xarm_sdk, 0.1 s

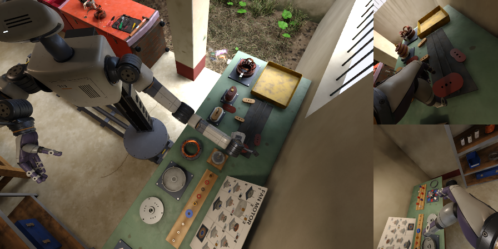R 454 -53 496, 53 73 -43, 66 -67 -33, 96, tips 15 -12 123, 21 106 124, 4 106 125, -13 107 122, -28 104 102. L 320 744 61, 7 8 -99, 88 -47 2, 54, tips 15 1 125, 15 -93 126, 6 -44 74, -10 -40 66, -21 -39 60. Base. Camera 590 453 1082, -39 -1 -92, 8 100 -5
right.set_servo_cartesian([454.1, -52.5, 495.9, -143.1, -57.1, 12.3])
right.set_gripper_position(850)
right.move_thumb(14.9, -12.0, 123.1)
right.move_index(21.1, 105.6, 124.2)
right.move_middle(3.9, 106.3, 125.3)
right.move_ring(-12.6, 106.7, 121.6)
right.move_little(-28.1, 104.4, 102.2)
left.set_servo_cartesian([320.0, 743.8, 61.4, 178.8, -6.1, 62.1])
left.set_gripper_position(482)
left.move_thumb(15.2, 0.9, 124.9)
left.move_index(15.2, -93.4, 125.6)
left.move_middle(6.5, -43.7, 74.0)
left.move_ring(-9.6, -40.5, 65.9)
left.move_little(-21.0, -39.1, 59.6)
base.move(0.0, 0.0, 0.0)

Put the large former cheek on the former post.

right.set_servo_cartesian([454.2, -52.5, 495.9, -143.1, -57.1, 12.3])
left.set_servo_cartesian([320.0, 743.8, 56.4, 178.8, -6.1, 62.1])
left.set_gripper_position(398)
left.move_thumb(15.2, -7.1, 119.9)
left.move_index(15.2, -89.4, 124.6)
left.move_middle(6.5, -43.3, 74.8)
left.move_ring(-9.6, -40.6, 65.7)
left.move_little(-21.0, -39.2, 60.1)
base.move(-0.1, -0.1, 0.0)
